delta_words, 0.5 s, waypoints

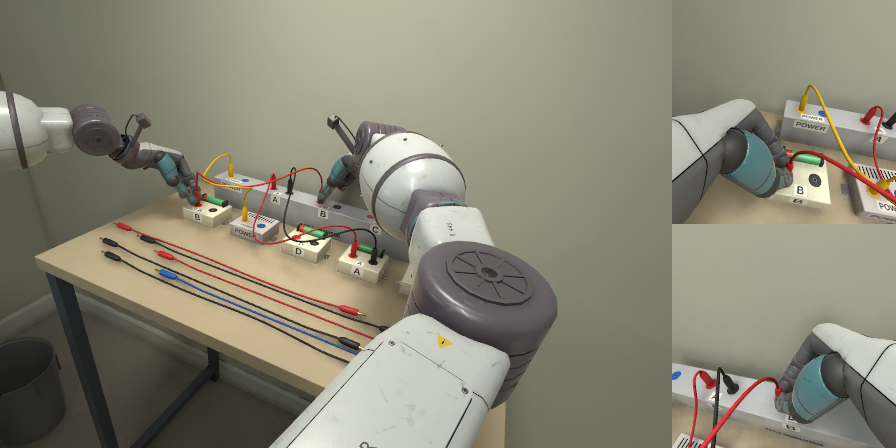R 15 381 853, -55 82 17, 40 7 92, 0, tips 19 46 153, 24 69 155, 8 56 78. L -310 425 858, 60 79 -9, -2 -9 -100, 0, tips 19 -46 153, 24 -70 156, 9 -56 79. Base. Camera 483, 5 48 88, 99 -11 0

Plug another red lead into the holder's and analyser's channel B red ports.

R left 1 down 3 away 1 tipaway 0 open 7t501491500i499510500m500498503 L right 1 down 3 away 1 tipaway 0t505480493i504520492m500500500 B500500500
